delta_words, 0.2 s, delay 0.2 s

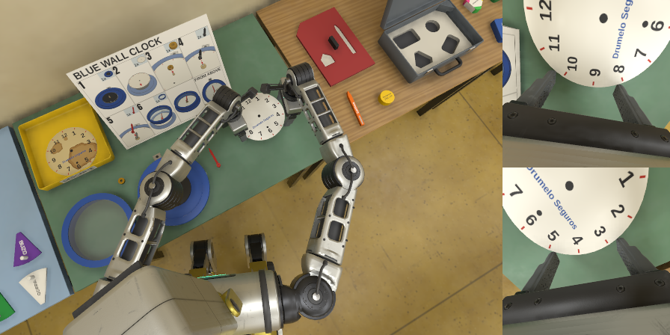R 113 907 423, -10 99 -2, -21 -1 98, 90. L -48 907 365, 8 100 4, 47 0 -88, 90. Base. Camera 961, 0 97 24, 100 0 0

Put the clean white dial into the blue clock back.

R left 3 up 16 near 1 tipleft 1 close 1 L right 2 up 16 tipaway 0 close 1 B500500500
